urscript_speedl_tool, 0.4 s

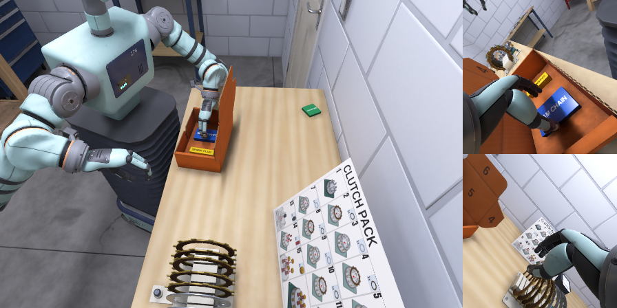R -213 476 333, 37 93 2, 93 -37 4, 26, tips 13 20 104, 18 59 105, 4 59 105. L -105 693 700, 0 100 0, 18 0 98, 64, tips 13 -1 105, 18 -78 106, 4 -78 106. Base. Camera 745, -1 77 64, 100 1 0

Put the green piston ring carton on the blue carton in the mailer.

speedl(in_tool([-0.003, -0.001, 0.001, 0.00, 0.00, 0.00]), a=5) # right
rq_move(174) # right
set_thumb([0.000, 0.000, 0.000]) # right
set_index([0.000, 0.000, 0.000]) # right
set_middle([0.000, 0.000, 0.000]) # right
speedl(in_tool([-0.005, 0.027, -0.153, 0.00, 0.00, 0.00]), a=5) # left
rq_move(5) # left
set_thumb([-0.001, 0.015, 0.000]) # left
set_index([0.000, -0.015, 0.000]) # left
set_middle([0.000, -0.012, 0.000]) # left
set_base([0.000, 0.000, 0.000])
